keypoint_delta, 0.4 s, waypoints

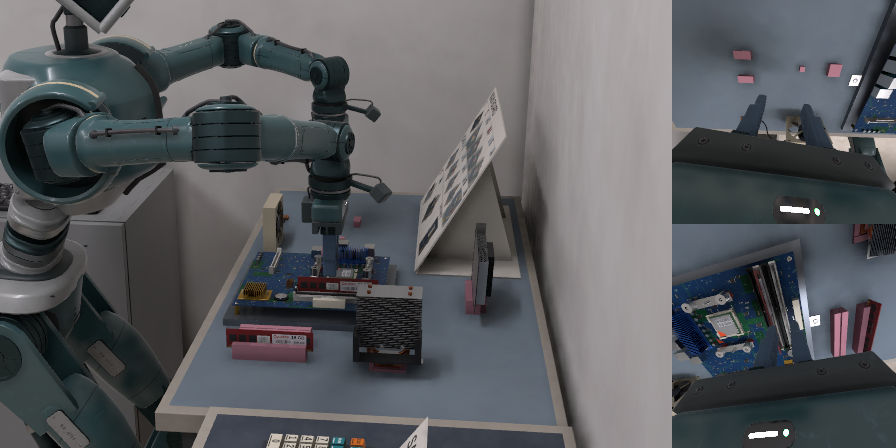R -6 614 1549, 1 100 0, -11 0 -99, 18. L -11 584 1941, 0 100 0, -29 0 -96, 49. Base. Camera 708, 0 33 94, 100 0 0

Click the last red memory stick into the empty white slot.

R411513364499500498499500498 L500500499500499501500499501 B500500500
